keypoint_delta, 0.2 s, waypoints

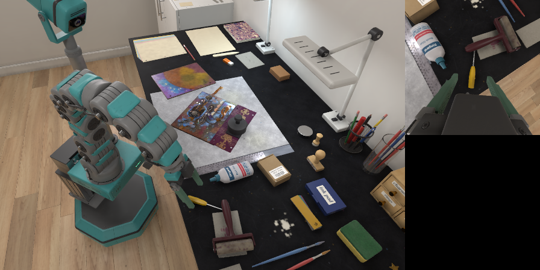R -19 698 385, 39 91 -12, -31 0 -95, 70. Camera 1513, 0 75 66, 100 -1 0

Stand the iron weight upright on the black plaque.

R508519498495502495501501508
